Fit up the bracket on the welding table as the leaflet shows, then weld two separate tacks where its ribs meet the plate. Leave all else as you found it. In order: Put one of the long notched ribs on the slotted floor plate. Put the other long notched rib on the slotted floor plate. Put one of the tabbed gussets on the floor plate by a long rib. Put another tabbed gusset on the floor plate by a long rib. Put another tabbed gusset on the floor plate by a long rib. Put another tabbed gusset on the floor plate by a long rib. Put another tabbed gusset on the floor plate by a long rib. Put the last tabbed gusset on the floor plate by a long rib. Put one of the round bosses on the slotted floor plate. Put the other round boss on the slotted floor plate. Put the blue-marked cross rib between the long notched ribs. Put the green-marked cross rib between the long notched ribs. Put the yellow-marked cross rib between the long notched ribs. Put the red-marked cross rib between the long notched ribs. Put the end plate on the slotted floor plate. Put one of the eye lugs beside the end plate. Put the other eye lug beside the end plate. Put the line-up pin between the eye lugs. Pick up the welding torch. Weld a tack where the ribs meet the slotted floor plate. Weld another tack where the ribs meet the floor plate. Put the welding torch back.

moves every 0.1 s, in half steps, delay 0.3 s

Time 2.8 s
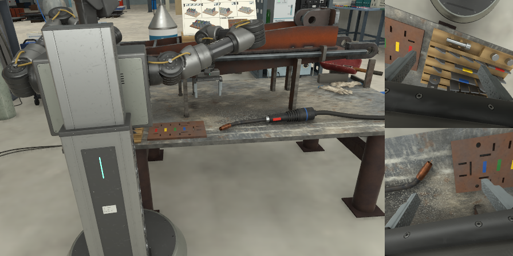C525 R514619604500600500401500484110e559540565 L414613576500600500401500484110e357524589

hold
R500496500 L500498500
R500490500e500490500 L500490500e500490500
R500480500e500480500 L500480500e500480500
R500472500e500470500 L500470500e500470500
R499462499e500464500 L499462499e500464500
R499454499e500458500 L500454500e499456499
R500446500e499454499 L500448500e497450497
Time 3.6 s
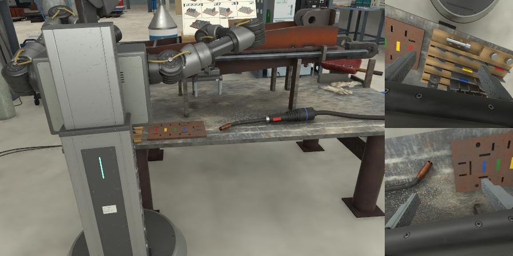C525 R514617604500600500401500484110e559538565 L414611576500600500401500484110e357522589

R500450500e500454500 L500450500e499452499
R500454500e500454500 L499454499e500454500
R499454499e500454500 L499454499e500454500
R500456500e500456500 L500456500e500456500
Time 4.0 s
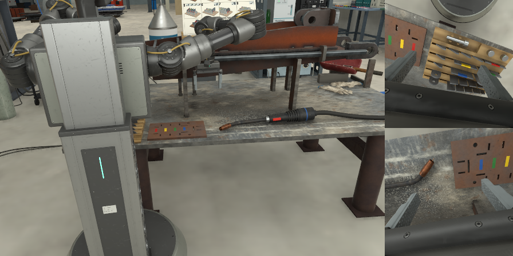C525 R514608604500600500401500484110e559530565 L414602576500600500401500484110e357513589

R500456500e500456500 L500456500e500458500
R500456500e500456500 L500456500e500458500
R499456499e500458500 L500458500e500456500
R499460499e500458500 L500460500e500458500
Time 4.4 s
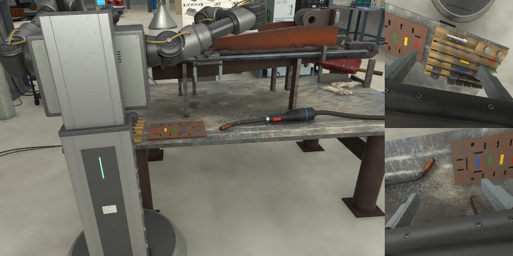C525 R514598604500600500401500484110e559521565 L414592576500600500401500484110e357503589

R500462500e500460500 L499460499e500460500
R500460500e500460500 L500460500e500460500
R500460500e500460500 L499460501e500460500
R500456500e500458500 L500458500e500458500
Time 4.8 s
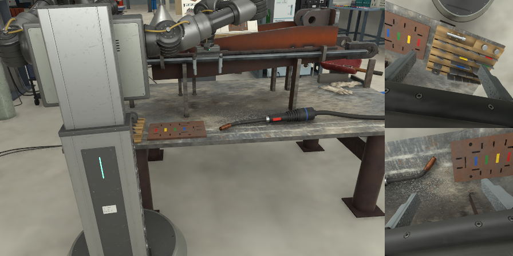C525 R514589604500600500401500484110e559512565 L414584576500600500401500484110e357494589

R500458500e499458501 L499458499e500460500
R499460499e499460501 L499460499e501460501
R499460499e500458500 L500460500e501460501
R500456500e500456500 L500458500e500456500
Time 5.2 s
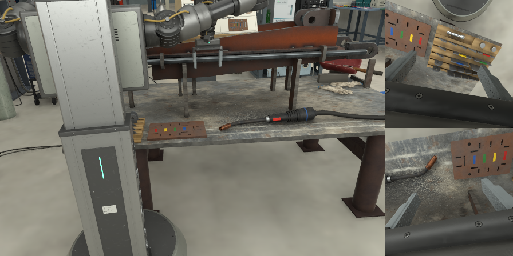C525 R514581604500600500401500484110e559503565 L414575576500600500401500484110e357486589

R500454500e500456500 L500454500e500456500
R500454500e500456500 L500454500e500454500
R499456499e500456500 L500456500e500456500
R500456500e500456500 L499458499e500456500
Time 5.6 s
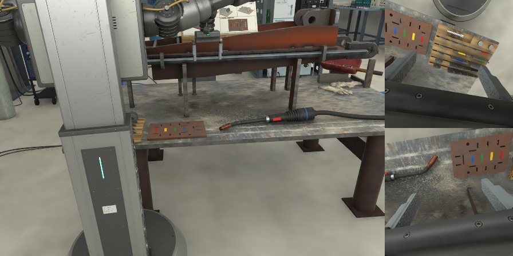C525 R514572604500600500401500484110e559495565 L414567576500600500401500484110e357478589

R499456501e499456501 L499456499e500456500
R499458501e499458501 L500458500e500458500
R499464499e500462500 L500464500e501464501
R500472500e501466501 L500472500e501470504
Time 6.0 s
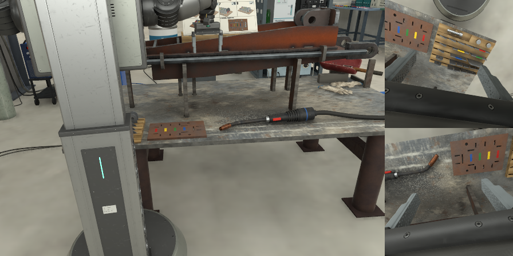C525 R514563604500600500401500484110e559486565 L414557576500600500401500484110e357468589

R500482500e501476501 L500482500e501480504
hold
hold
hold
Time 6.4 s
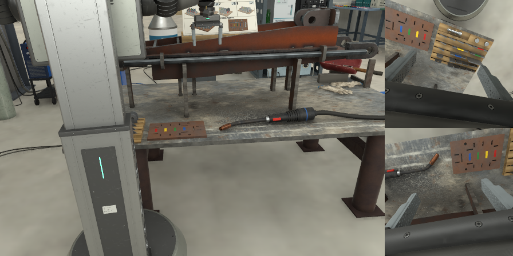C525 R514556604500600500401500484110e559477565 L414550576500600500401500484110e357461589

hold
hold
B500500497
B500500491
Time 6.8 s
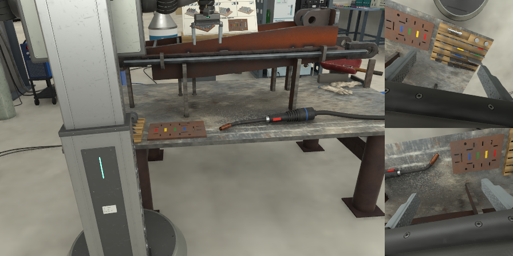C525 R514555604500600500401500484110e559476565 L414549576500600500401500484110e357460590

B500500483
B500500476
R503500497 B500500470
B500500464
B500500458
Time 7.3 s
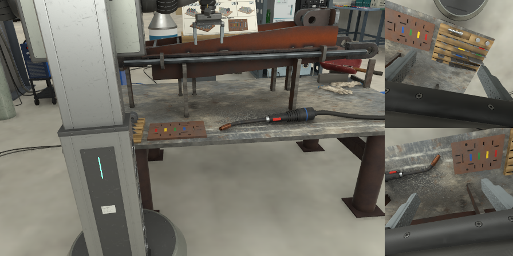C525 R517555601500600500401500487110e560476562 L415549576500600500401500486110e359460591

B500500452
B500500446
R501498499 B500500441
B500500436
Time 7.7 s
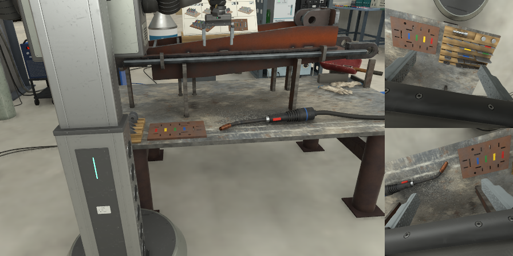C525 R527555590500600500400500497110e567476546 L424549576500600500400500497110e370460596

R500500497 L501498499 B500500432
R500500497 B500500429
B500500425
B500500421
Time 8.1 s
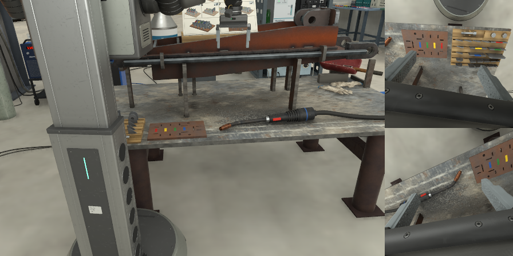C525 R542555568500600500401500515110e573476518 L438549573500600500401500514110e388460603

B500500419
B500500418
B500500417
B500500415
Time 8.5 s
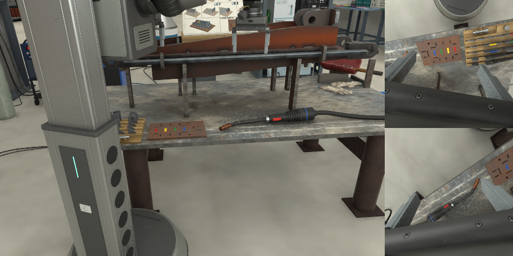C525 R555555538500600500407500536110e573477482 L454549566500600500407500536110e412460606

B500500415
L499500499 B500500415
B500500417
B500500418
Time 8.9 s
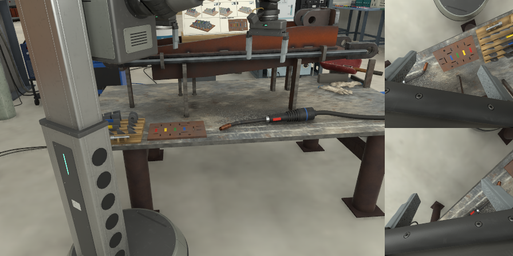C525 R560555506500600500417500556110e565477443 L468549555500600500417500556110e439460603

B500500420
B500500422
B500500426
B500500429
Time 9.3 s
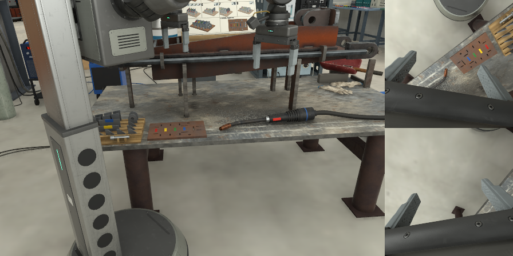C525 R558555469500600500434500575110e546477407 L481549540500600500434500575110e465460593

B500500433
B500500437
B500500441
B500500447
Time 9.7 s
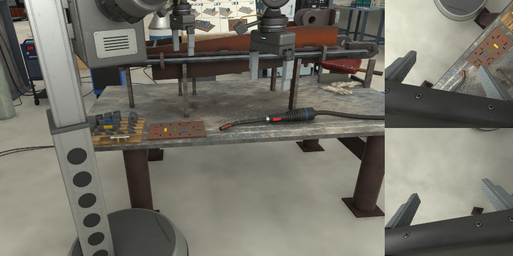C525 R547555436500600500453500588110e522477379 L489549523500600500453500588110e486460579

L500500503 B500500453
R500498503 B500500458
B500500464
B500500470
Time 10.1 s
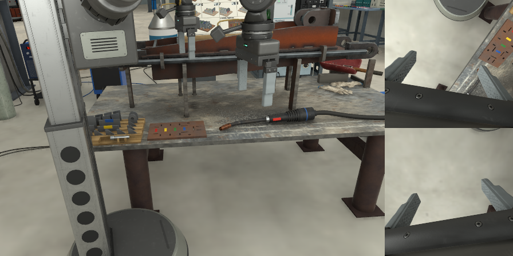C525 R532555410500600500472500596110e499477362 L493549507500600500472500596110e499460565

R500500503 B500500477
B500500484
R503500503 L500500503 B500500490
B501500496
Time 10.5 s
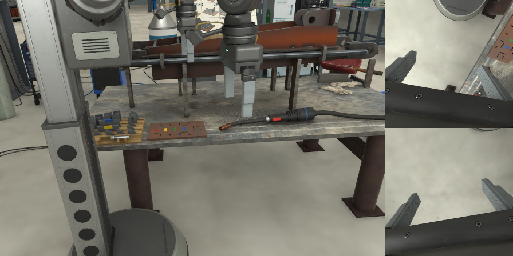C525 R522555399500600500482500598110e483476353 L494549499500600500482500598110e507460555

B506500500
B515500501
B525500501
B534500500
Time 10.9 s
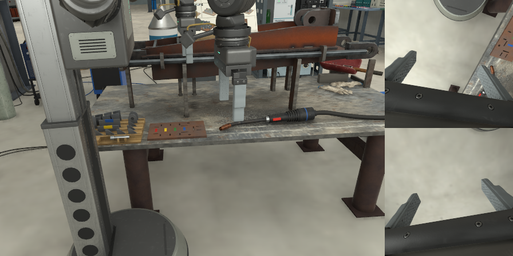C525 R518555395500600500487500599110e479476351 L494549496500600500486500599110e509460552

B541500500
B549500500
B556500500
B561500500
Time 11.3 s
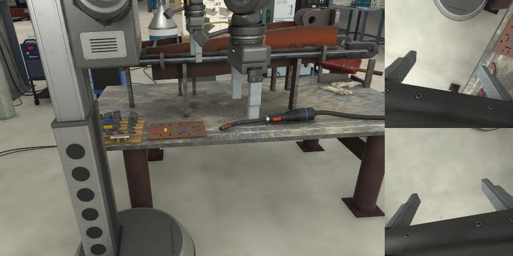C525 R526554396500600500487500599110e489476353 L501549497500600500486500599110e518460554

B566500500
B567500500
B568500500
B570500500
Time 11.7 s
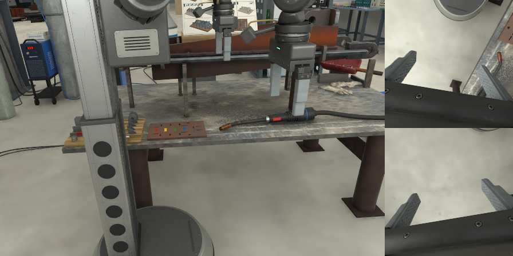C525 R551554399500600500487500599110e512476356 L527549501500600500486500599110e542460557

B568500499
L501500501 B564500500
B560500500
B556500500
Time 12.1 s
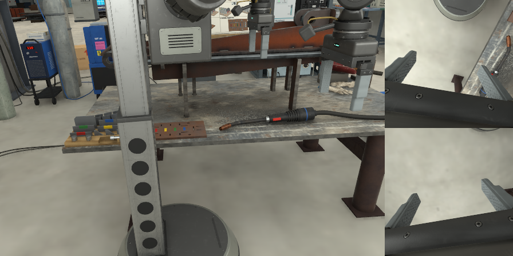C525 R581555403500600500487500599110e542476360 L556549505500600500486500599110e571460561

B548500500
B540500500
B533500500
B524500500
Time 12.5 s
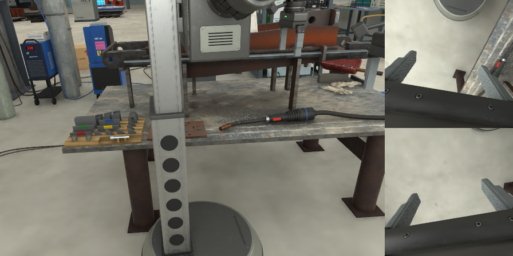C525 R608555407500600500487500599110e568476363 L583549508500600500486500599110e598460564

B515500500
hold
B500500504
B499500511
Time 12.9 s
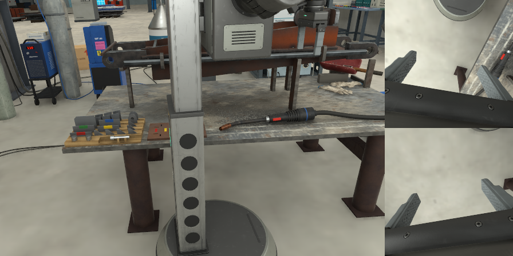C525 R622555409500600500487500599110e582476366 L597549510500600500486500599110e612460567

B500500520
B500500527
R506500506 B500500535
B500500542
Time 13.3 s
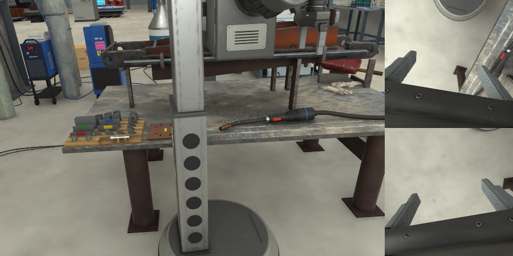C525 R624555410500600500486500599110e586476367 L599549511500600500485500599110e613460568

B500500547
B500500553
L499500501 B500500560
B500500566
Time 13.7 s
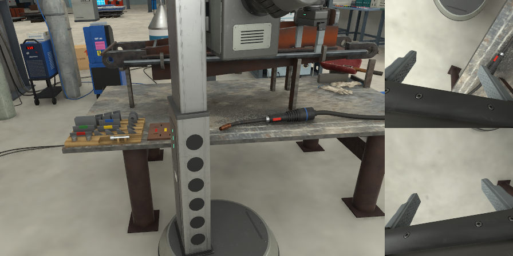C525 R635555422500600500475500597110e601476374 L599549520500600500475500597110e607460577

R503500503 B500500569
B500500574
B500500577
B500500580
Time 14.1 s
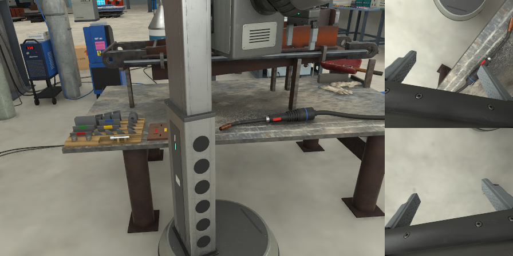C525 R649555443500600500459500591110e623476390 L596549533500600500459500591110e594460591

B500500581
R499500501 L499500501 B500500582
B500500584
B500500584
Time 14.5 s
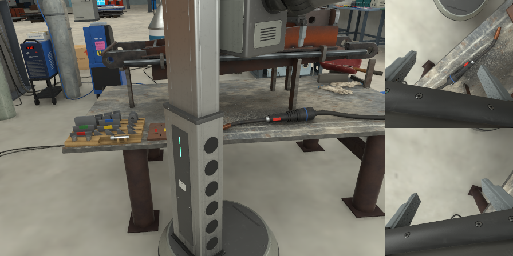C525 R661555475500600500439500579110e649476418 L589549550500600500439500579110e574460606

B500500584
B500500580
B500500580
B500500577
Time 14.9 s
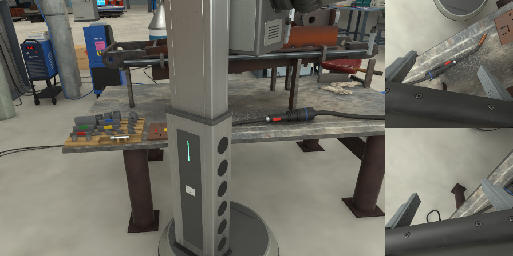C525 R666555512500600500421500561110e668476453 L577549567500600500421500561110e548460617

B500500573
B500500568
B500500562
B500500557
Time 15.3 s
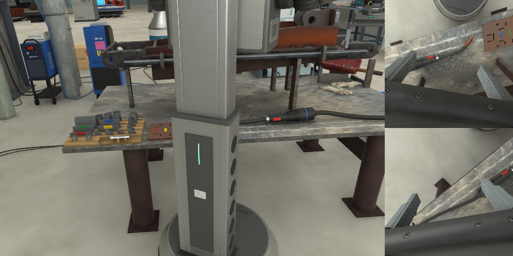C525 R662555547500600500409500541110e678476490 L562549579500600500409500540110e522460621

B500500553
R500498497 B500500545
B500500540
B500500532
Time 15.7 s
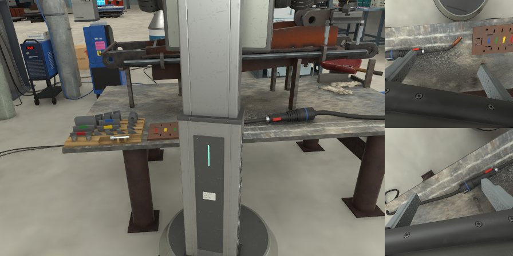C525 R652555574500600500403500522110e679476521 L548549586500600500402500522110e501460619

L501498499 B500500525
R501500499 B500500517
R503500497 B500500509
L501500499
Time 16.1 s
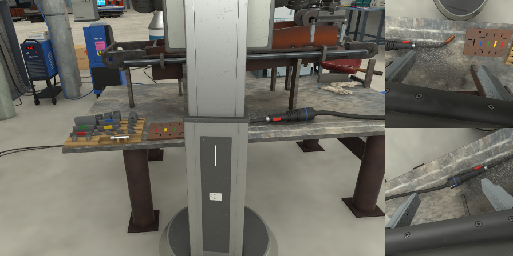C525 R643554589500600500401500510110e677476540 L539549589500600500400500510110e488460616

hold
hold
hold
hold
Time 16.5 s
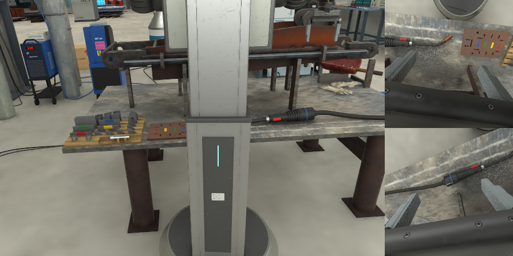C525 R641555593500600500400500507110e676476545 L537549589500600500400500506110e485460615

L487522504500490500460e496496499
L476546510500478500460e490508507
L453570518500458500460e475538525
L434586524500442500500e458564540
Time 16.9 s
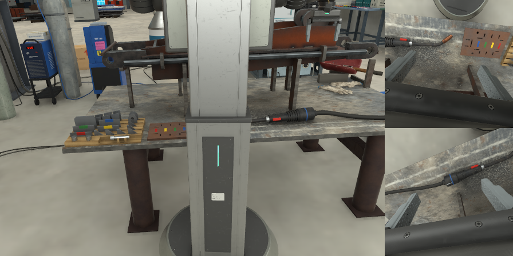C525 R641555593500600500400500507110e676476545 L537549589500600500400500506110e485460615

L418596528500430500460e445578544
L412592528500426500460e435578540
L411590527500422500460e427578534
L411590524501422499471e419580527
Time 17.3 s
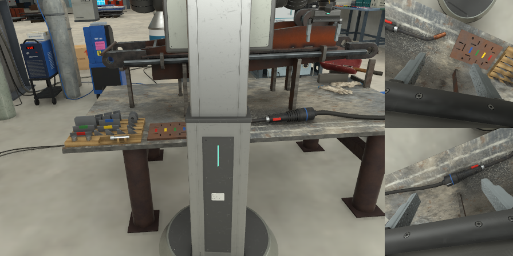C525 R641555592500600500400500507110e676476545 L528562592500600500402500479080e480466619

L410588523501422499500e412576520
L405586524500420500500e401590511
L401584523500418500500
L400582519501418501500
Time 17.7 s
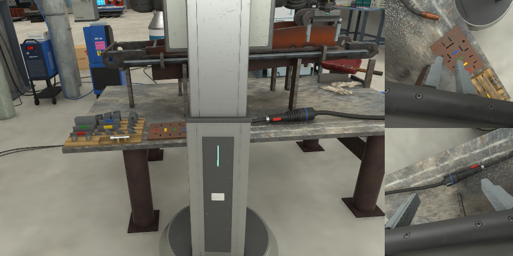C525 R641555593500600500400500507110e676476545 L508584599500600500432500427022e465483626

L398580517501416501500
L398576514500416500500
L397574513500416500500
L395572511500416500500
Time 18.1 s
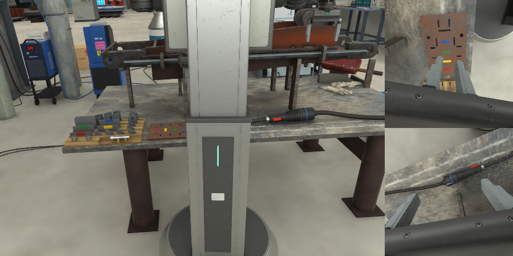C525 R641554593500600500400500507110e676476545 L488601603500600500485500401022e443500627

L395568511501416501500e391542445
L395564511501416501500e398532441
L397558510503416500500e404526435
L395550509501416499500
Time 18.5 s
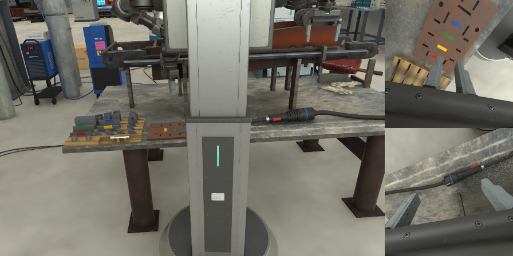C525 R641554593500600500400500507110e676476545 L467617606500600499544499410022e419513620

L395542509500416500500
L395538509500416500500
L397530510500418500500
L394524513501416501500
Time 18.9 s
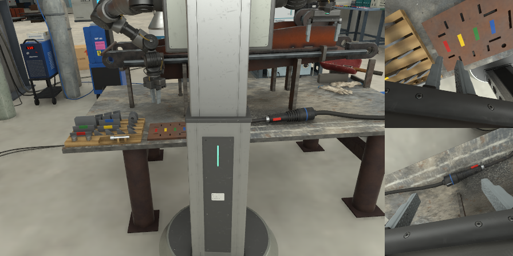C525 R641555593500600500400500507110e676476545 L448627608500600500584500445022e399519606

L395518511501416501500e453494445
L397512510500416500500e459492448
L395506511500414500500e463490452
L395506514501414501500e470490459
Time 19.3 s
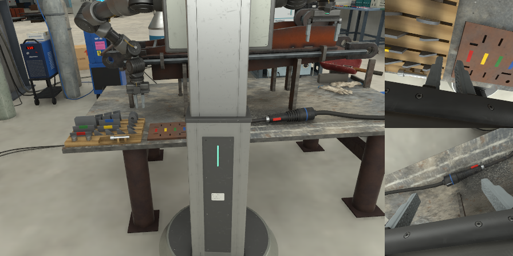C525 R641554593500600500400500507110e676476545 L426634610500600500600500503022e385521593

L397512516501416501500
L398518514500418500500
L398522517500416500500
L401524517501416501500
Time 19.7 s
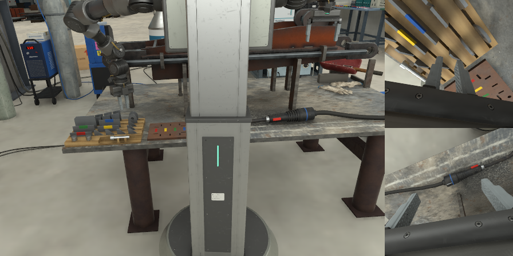C525 R641554593500600500400500507110e676476545 L402636613500600500575500566022e378519583

L408526516501424501500
L419526513500434500500
L442522510500452500500
L463518506501470501500
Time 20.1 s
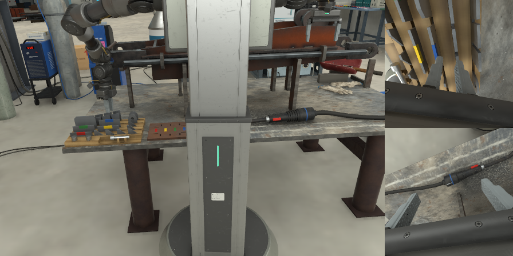C525 R641554593500600500400500507110e676476545 L381641617500600500525500597022e376522579

L483510503501486501500
hold
hold
hold
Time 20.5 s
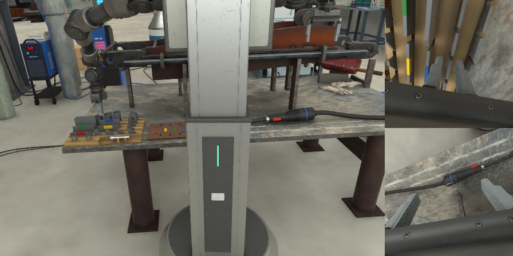C525 R641554593500600500400500507110e676476545 L370645618500600500494500600022e378527579

L500514503
L499528504
L499538504
L499540504499500501500
L500538500
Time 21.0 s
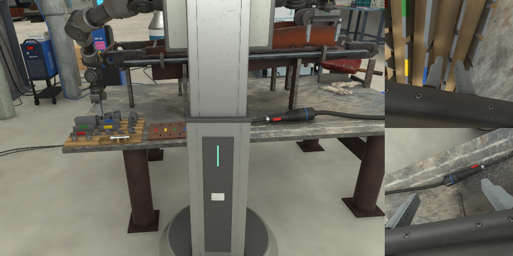C525 R641554593500600500400500507110e676476545 L370646619500600500494500600022e379528580

L500528500500500500478
L500516500
hold
L500502500
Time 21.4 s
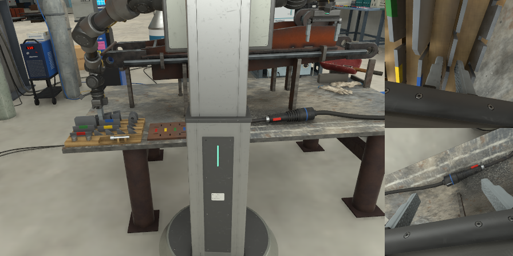C525 R641554593500600500400500507110e676476545 L370653620500600500494500600022e384536583

hold
hold
hold
hold
L500484500
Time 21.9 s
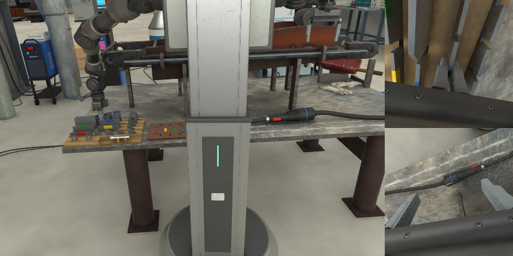C525 R641554593500600500400500507110e676476545 L370656620500600500494500600006e385538583

L501462499
L504424499
L516394496e449410475
L542392489e452416466
L575412482e465440468
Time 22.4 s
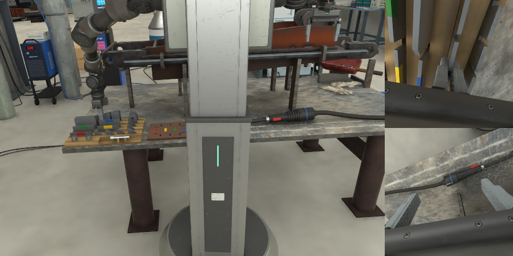C525 R641554593500600500400500507110e676476545 L370654620500600500494500600006e383535582

L603446476e480470477
L619474474e497490500
L629492470
L631496470
